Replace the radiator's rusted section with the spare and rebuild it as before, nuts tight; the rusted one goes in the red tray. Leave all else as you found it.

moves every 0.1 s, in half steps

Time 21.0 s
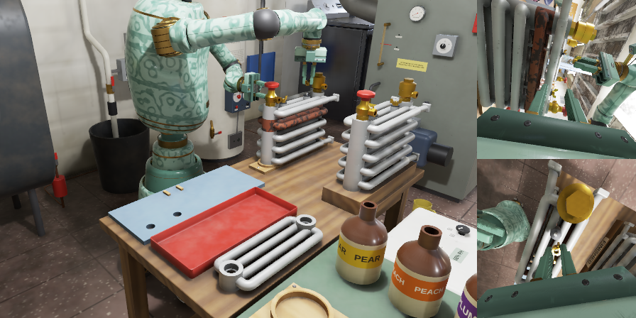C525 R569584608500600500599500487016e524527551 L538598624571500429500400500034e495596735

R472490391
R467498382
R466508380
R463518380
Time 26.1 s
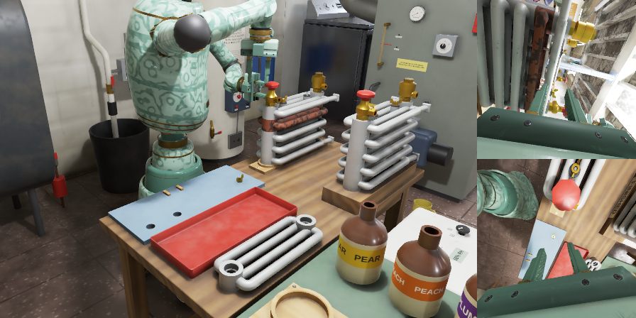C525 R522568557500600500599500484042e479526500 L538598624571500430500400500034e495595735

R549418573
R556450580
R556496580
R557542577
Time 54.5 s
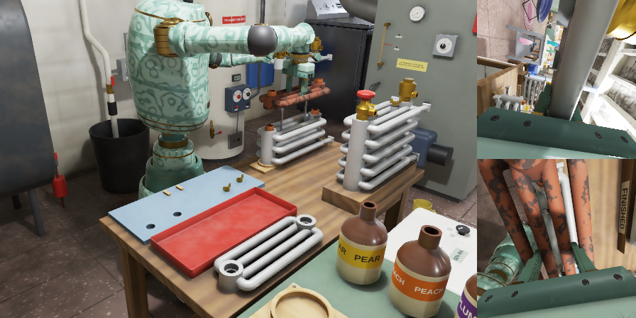C525 R559594601499600500572500430055e520535538 L582584724571497430498400502023e470589753

R485434471
R476450443
R470464415
R466470400
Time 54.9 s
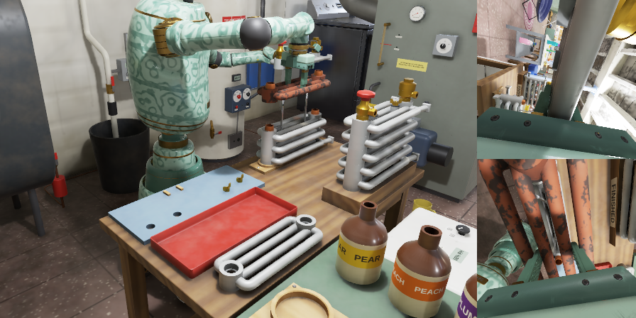C525 R556586590500600500572500431055e514531528 L582584724571497430498400502023e470589753

R463476395
R461482396
R458488396
R458494396
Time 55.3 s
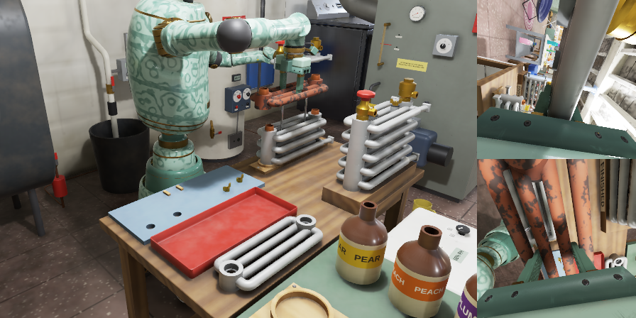C525 R549586567500600500572500431055e499531512 L582584724571497430498400502023e470589753

R457500397
R456506400
R454512404
R452520408 L494480499
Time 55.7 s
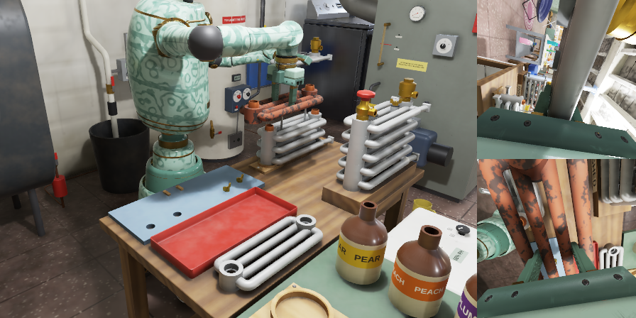C525 R541590545500600500572500431055e482534500 L582584723571497430498400502023e470589753

R449530413
R446536416
R444540420
R443540423
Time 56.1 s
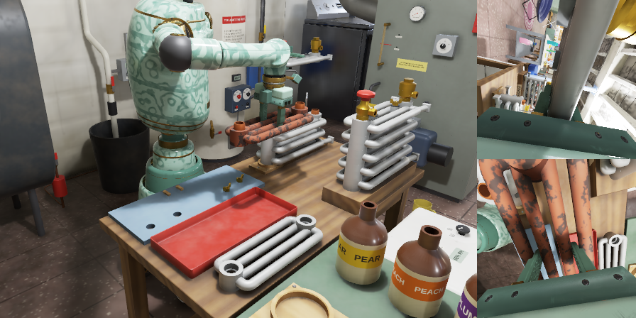C525 R531601527500600500572500431055e465540494 L582584723571497430498400502023e470589753

R444540420
R444538420
R445536419
R447534417500502500500
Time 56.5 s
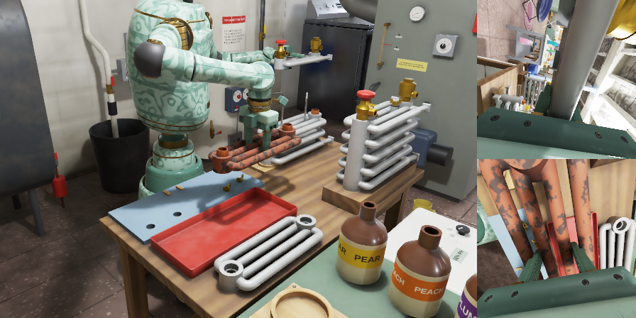C525 R520614509500600500572500431055e450543493 L582584723571497430498400502023e470589753

R450534418
R452534418
R453534415
R452536418
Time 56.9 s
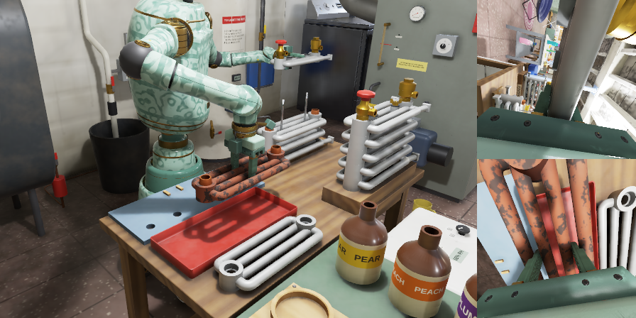C525 R511625491500600501572500431055e442544493 L582584723571497430498400502023e470589753

R456538420
R459538423
R465532438
R472522453
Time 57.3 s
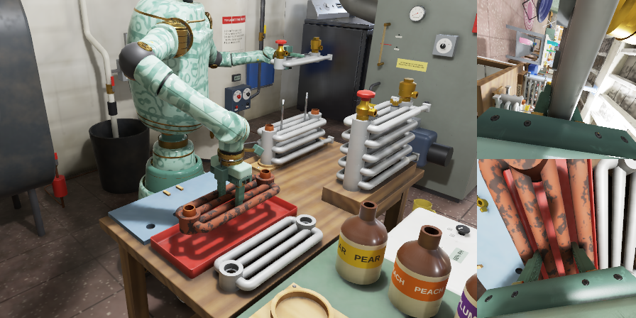C525 R503637474500600501572500430055e442545493 L582584723571497430498400502023e470589753

R483502475
R491488492498500501500
hold
hold
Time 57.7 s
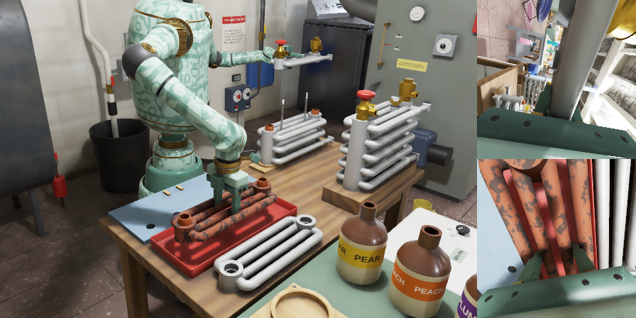C525 R501640471499600500572500430055e444545493 L582584723571497430498400502023e470589753

hold
R496484501
hold
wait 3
R496484505
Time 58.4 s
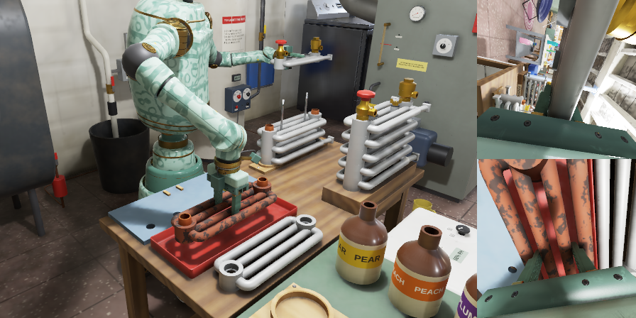C525 R501640471500600500572500430055e444545493 L582584723571497430498400502023e470589753

hold
hold
hold
R494506499
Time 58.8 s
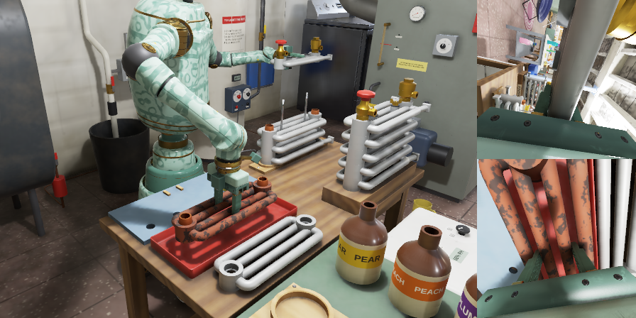C525 R502640472500600500572500430055e444545493 L582584723571497430498400502023e470589753

R494528499
R494538499
R496532498
R494512499
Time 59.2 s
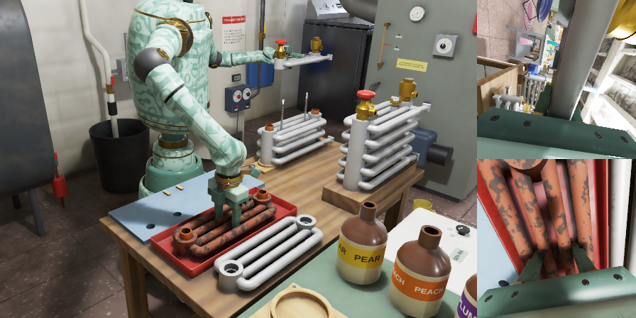C525 R502651472500600501571501430055e451547493 L582584723571498430498400502023e470589753

hold
hold
R494486499
R494500499500500500510
R494500499500500500503
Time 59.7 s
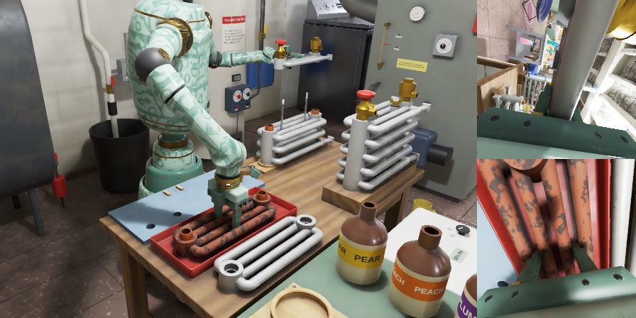C525 R502651472500600500572500430058e452548493 L582584723571497430498400502023e470589753

R494484499
R494468499
R492474499
R494472499
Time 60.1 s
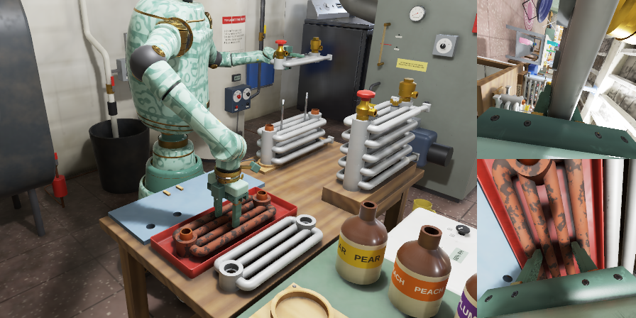C525 R501647472500600500572500430058e448546493 L582584724571497430498400502023e470589753

R498462501502500499488
R512462516
R528470537500500500500
R545472556
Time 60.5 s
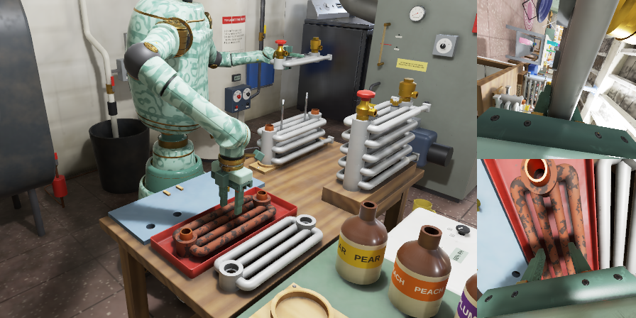C525 R505639476500600500572500430046e446545493 L582584724571497430498400502023e470589753

R562470571
R570468572
R570470568
R555478551
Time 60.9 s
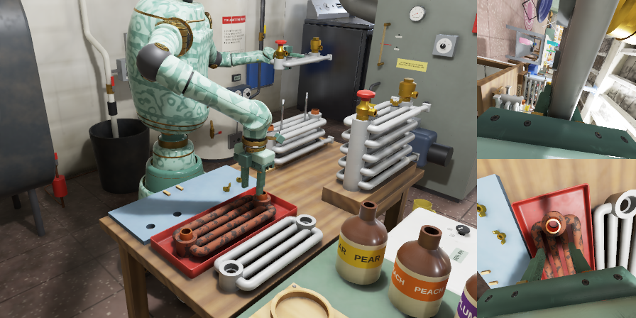C525 R521632492500600500572500430046e454545493 L582584724571497430498400502023e470589753

R537486532
R518490517
hold
hold
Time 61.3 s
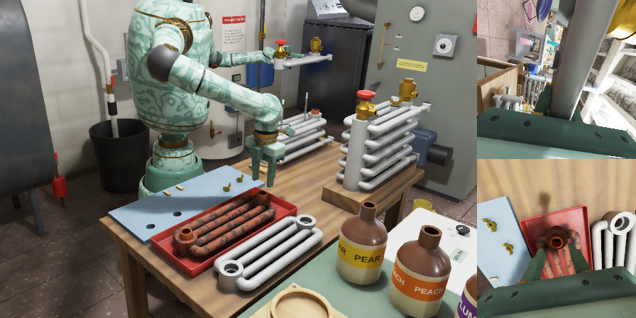C525 R526630497500600500572500430046e459546494 L582584724571497430498400502023e470589753

R495500496
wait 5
R496500495
R495500494
hold
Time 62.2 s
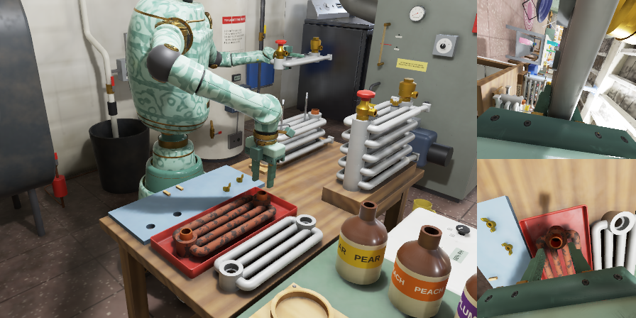C525 R526631497500600500572501430046e459546494 L582584724571497430498400502023e470589753

hold
R496498498
R496502498
R497520500
R496540501e520502503
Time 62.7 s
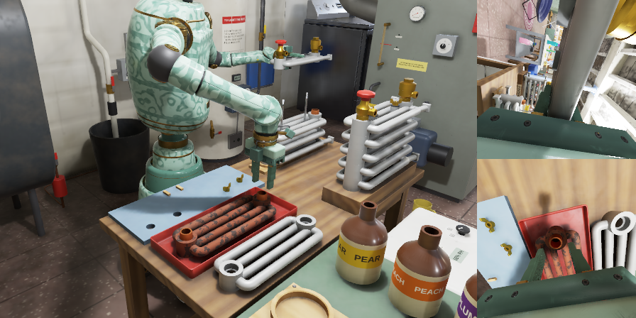C525 R526633497500600500572500430046e460546494 L582584724571497430498400502023e470589753

R494548499
R496542498
R493528498
hold
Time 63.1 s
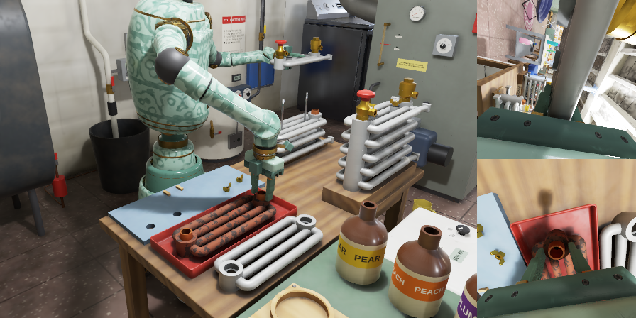C525 R526642497499600500572501430046e464548494 L582584724571497430498400502023e470589753

hold
R496498498499500498460
R498498497500500500460
R496498498502500499460
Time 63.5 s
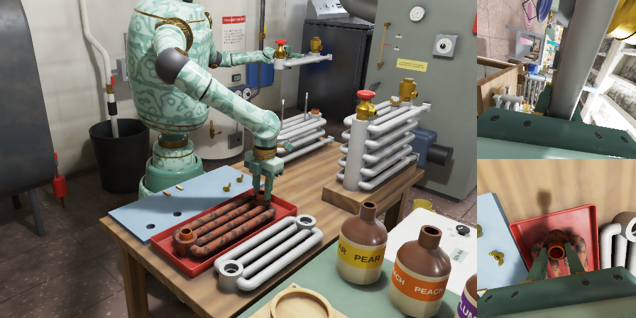C525 R526642497499600500572500430031e464548494 L582584724571497430498400502023e470589753

R496498498502500499490
R495498496500500500490
R496498498500500500490
hold
hold
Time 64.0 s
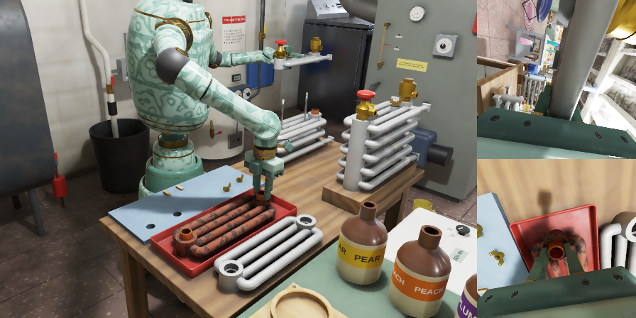C525 R526642497499600500572501430031e464548494 L582584724571497430498400502023e470589753

hold
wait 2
R496466498
R500436497
R523440500
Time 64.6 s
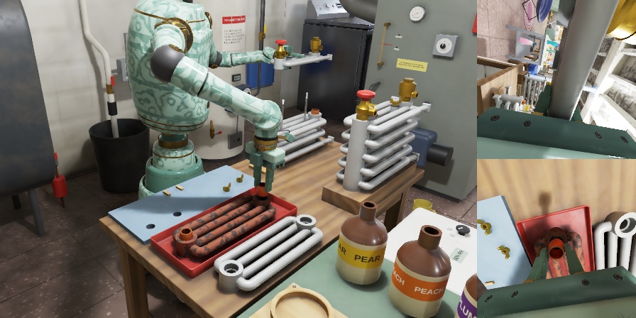C525 R527633497500600500571500430031e461546494 L582584724571497430498400502023e470589753

R551462504
R580478509
R598482513
R583488517499502498500
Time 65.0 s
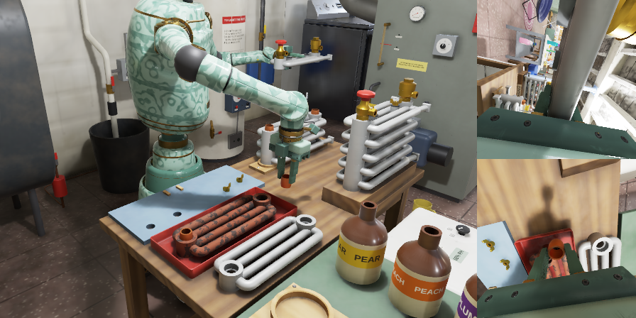C525 R546628500499600501571501430031e476546497 L582584724571497430498400502023e470589753

R555492513
R525496506
hold
R496498498
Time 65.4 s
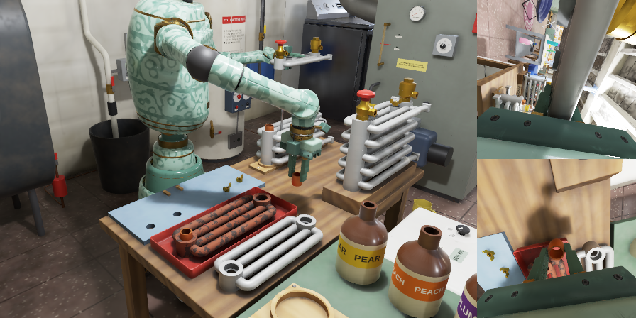C525 R551628502500600500571500429031e483547501 L582584724571497430498400502023e470589753

hold
hold
B499493500
B497482501
B496471501
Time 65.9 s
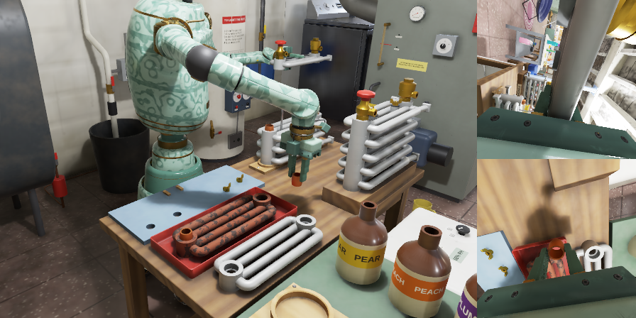C525 R551628499500600499571500430031e482547497 L581585722572497430498400502023e469589749

B495462501
R495500494502500499500 B494456501
B493455502
B493458502
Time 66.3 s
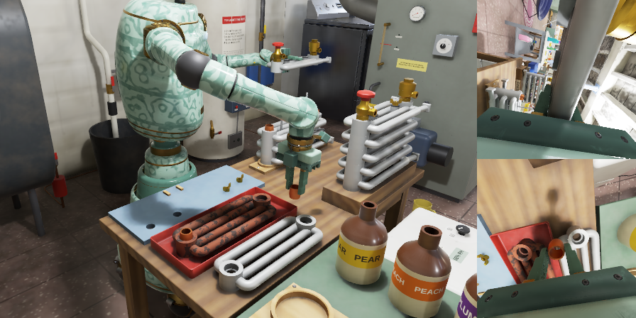C525 R547628480500600500571500430031e478547479 L576584703572497430498400502023e464589731

B494464502
B496473501
B498484500
hold
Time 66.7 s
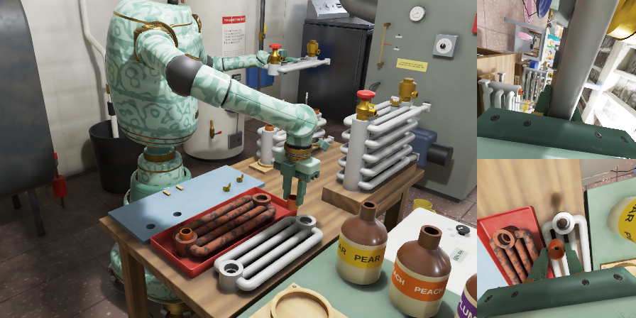C525 R544628468500600501572501430031e476547467 L573584690572497431498400502023e461589719

hold
hold
hold
hold
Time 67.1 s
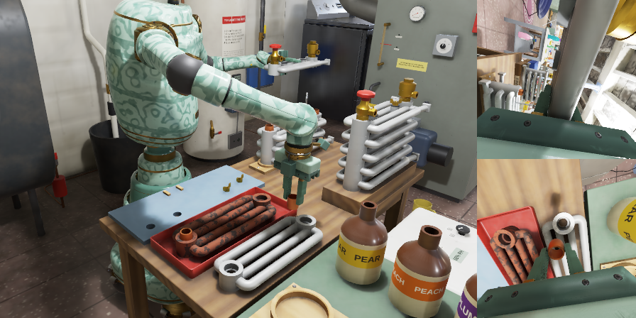C525 R545628469500600500572500430031e476547467 L573584691572497431498400502023e461589719

hold
hold
hold
hold
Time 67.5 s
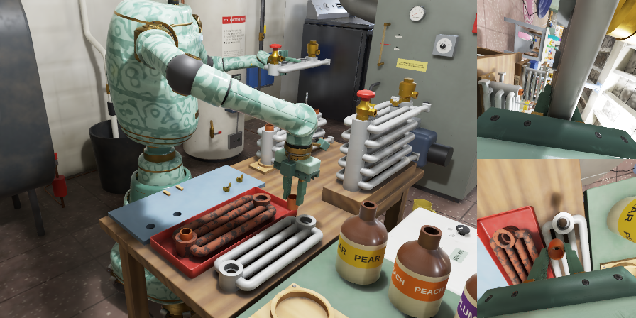C525 R545628469500600500572500430031e476547467 L573584691572497431498400502023e461589719

hold
R509506498 L495484496
R523512500
R526514501
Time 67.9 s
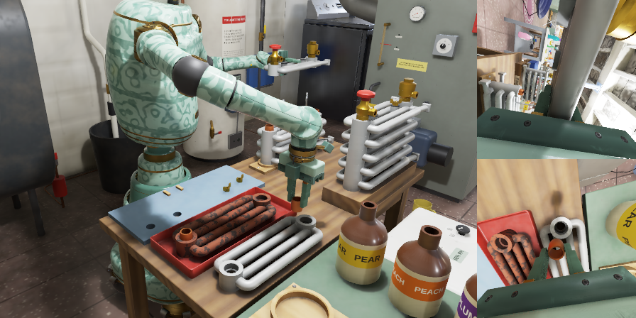C525 R548630469499600500572501430031e479548469 L573584691572497431498400502023e461590719

R520512500
R509504498
hold
hold
R496498498
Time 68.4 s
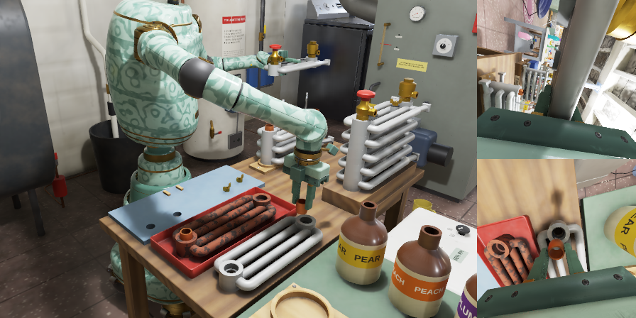C525 R551632470500600500572500430031e483549471 L573584691572497431498400502023e461590719

hold
hold
hold
R510518500
R522538503
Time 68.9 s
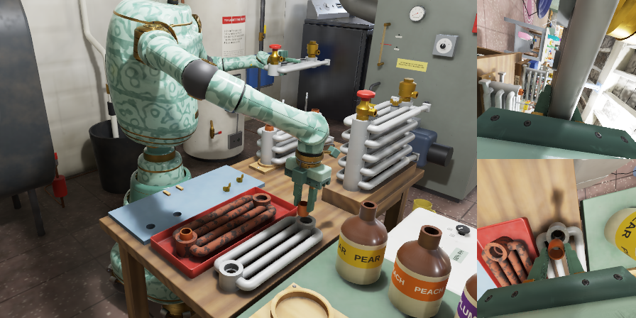C525 R553635470500600501572501430031e484551472 L573584691572497431498400502023e461590719

R518550504 L496482498
R504550499
R495530496
hold
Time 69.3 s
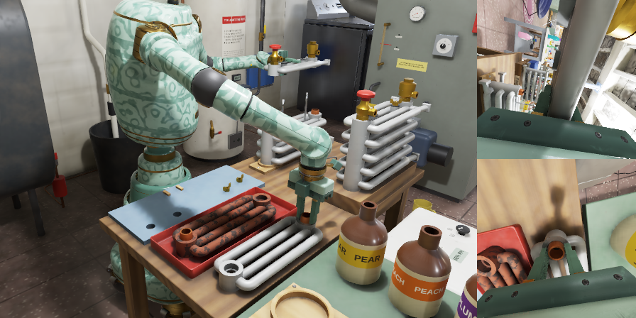C525 R555643470500600500571500430031e489556477 L573584691572497431498400502023e461590719

hold
hold
R496502498500500500515
hold
hold
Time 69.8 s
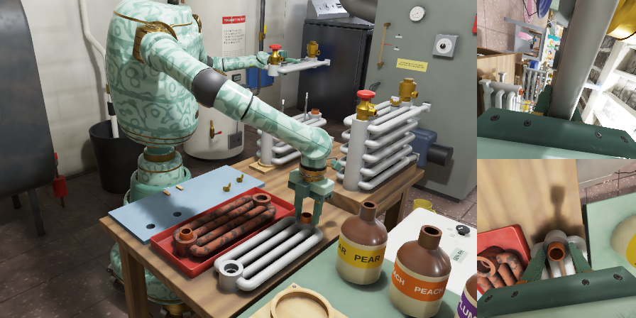C525 R555643471499600500571501430046e489557477 L573585691572497431498400502023e461590719

hold
R495494496
R495472496
R490450497
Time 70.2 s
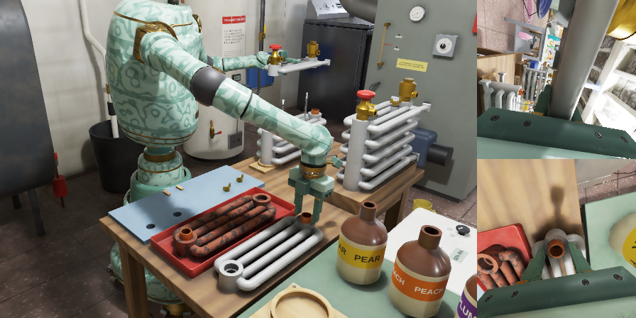C525 R555640470499600500571500430046e489555476 L573585691572497431498400502023e461590719

R468450491
R441464485
R411472475
R389472469
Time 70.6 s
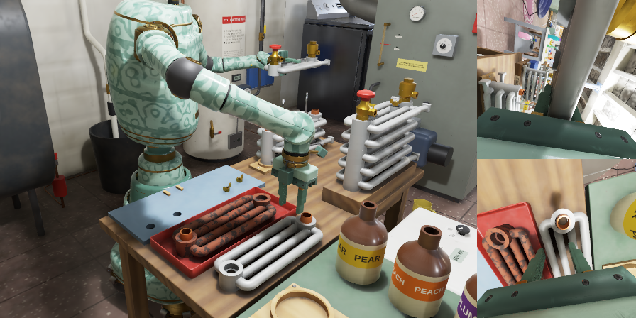C525 R540632466500600500572500430046e476549467 L573585691572497431498400502023e461590719

R380474467
R375480467
R376490465
R377500463
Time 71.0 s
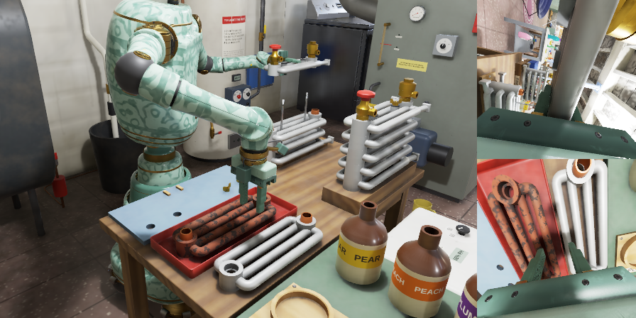C525 R514628459500600500572500430046e449545460 L573584691572497431498400502023e461590719

R376504461
R376506461
R380506460e400492513
R386506461e403496521
